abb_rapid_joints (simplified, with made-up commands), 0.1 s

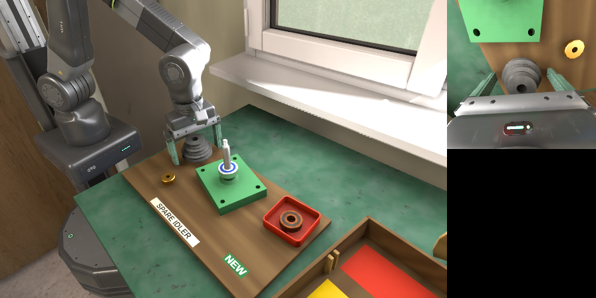R joints -19 35 94 0 51 -141, 512 91 34, 0 0 -100, -33 -94 0, 110. Torso joints 320. Camera 983 -280 482, -57 56 -60, 75 66 -9
MoveAbsJ [-19.5,34.9,93.6,0.1,51.3,-141.4], v10, fine, tool0;
g_MoveTo 109.8;
Set_torso [319.9];

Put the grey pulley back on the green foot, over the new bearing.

MoveAbsJ [-19.6,34.9,93.6,0.0,51.4,-141.2], v10, fine, tool0;
g_MoveTo 69.8;
